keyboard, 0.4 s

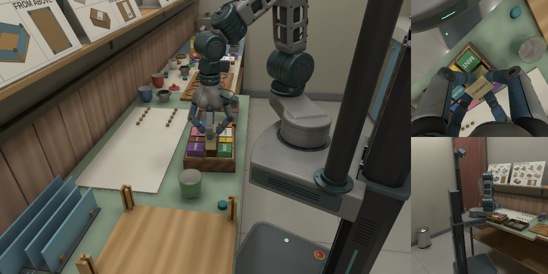R 5 456 763, -1 100 1, -100 -1 7, 31, tips 0 -26 156, 32 0 157, 0 24 155, -31 0 157. Base. Camera 600, -1 54 84, 100 2 0

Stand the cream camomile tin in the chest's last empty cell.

> d1 f22 x15
